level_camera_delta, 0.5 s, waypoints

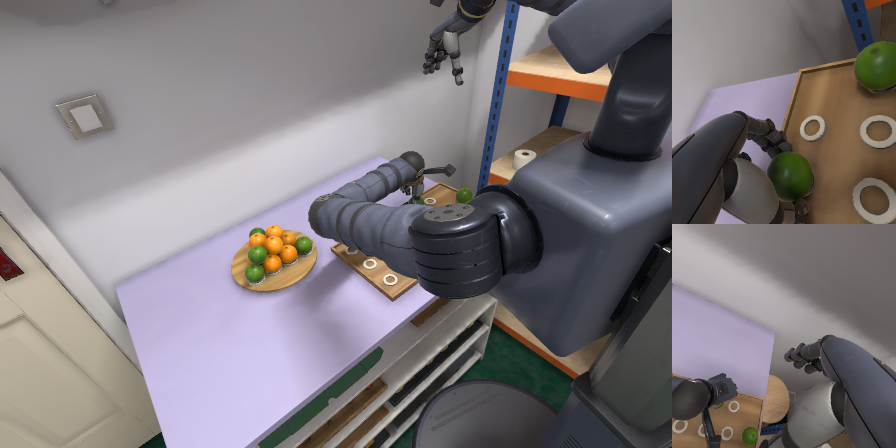R 219 253 845, 0 100 0, -38 0 92, 96, tips 15 -12 123, 21 106 124, 4 106 125, -13 107 122, -28 104 102. L 183 663 919, 0 100 0, -22 0 -98, 51, tips 15 -14 124, 24 -80 126, 6 -80 126, -10 -40 66, -22 -40 59. Base. Camera 706, -7 62 78, 99 11 0

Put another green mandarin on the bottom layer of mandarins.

R500500500 L500499500500500500478t501481497i499509499m500510498r500500497l501500498 B500500500
